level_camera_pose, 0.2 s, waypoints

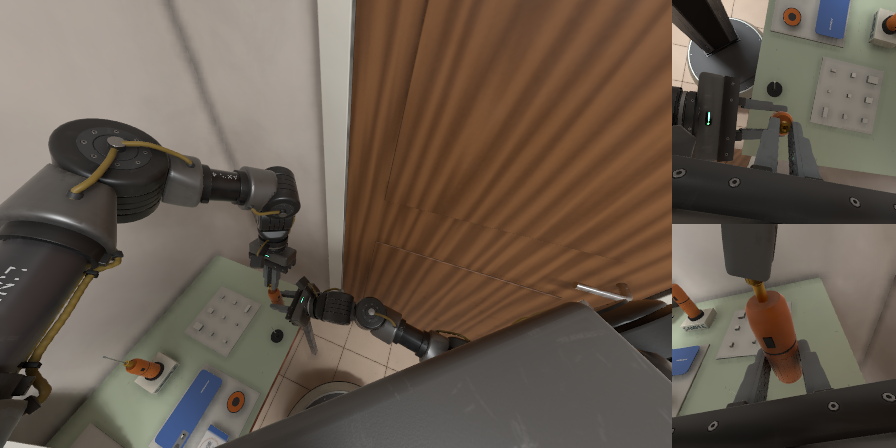R -175 660 276, -87 40 27, 29 0 96, 31. L -175 560 282, -16 92 -35, -91 -1 41, 12. Base. Camera 771, 0 75 66, 100 0 0
R456665319413540527529500596031 L456640321484592465409499541012 B500500500

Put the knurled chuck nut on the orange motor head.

R456665319413541527529500596000 L456641320478592467416499554000
